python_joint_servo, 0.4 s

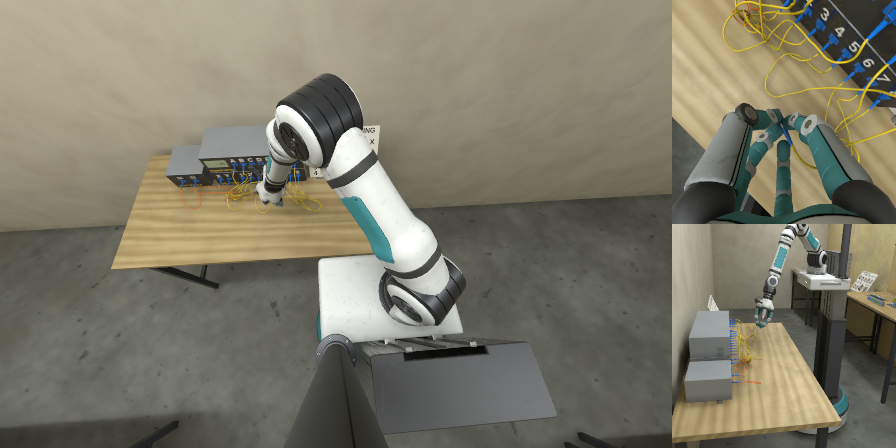R joints -42 45 106 -136 -5 -82, 508 420 153, 28 33 -90, -10 -93 -36, 33, tips 0 -18 147, 9 -1 147, 17 22 141, -16 22 141, -9 -1 148. Torso joints 867. Base. Camera 2 185 950, 41 -3 -91, -8 -100 0
arm.servo_j([-0.728, 0.781, 1.859, -2.378, -0.085, -1.439])
arm.gripper.move(0.033)
arm.move_thumb(0.000, -0.018, 0.147)
arm.move_index(0.009, -0.001, 0.147)
arm.move_middle(0.017, 0.022, 0.141)
arm.move_ring(-0.016, 0.022, 0.141)
arm.move_little(-0.009, -0.001, 0.148)
torso.move(0.867)
base.move(0.000, 0.000, 0.000)

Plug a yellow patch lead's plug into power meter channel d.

arm.servo_j([-0.780, 0.802, 1.825, -2.192, 0.124, -1.153])
arm.move_thumb(0.000, -0.018, 0.146)
arm.move_index(-0.003, 0.000, 0.140)
arm.move_ring(-0.017, 0.022, 0.141)
arm.move_little(0.002, 0.000, 0.141)
